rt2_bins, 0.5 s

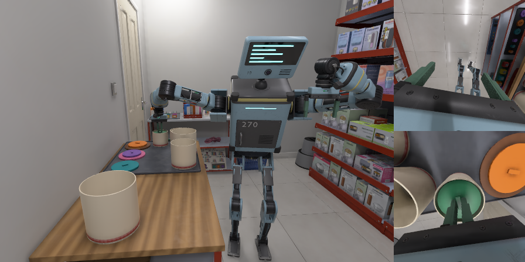R -45 -677 111, -1 0 -100, 22 -98 0, 11. L 414 219 333, 0 0 -100, 0 -100 0, 110. Base. Camera 1422 -191 516, -96 -14 -26, -14 99 -1

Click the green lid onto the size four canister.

0 128 128 128 128 128 128 193 128 128 128 128 128 128 0 128 128 128
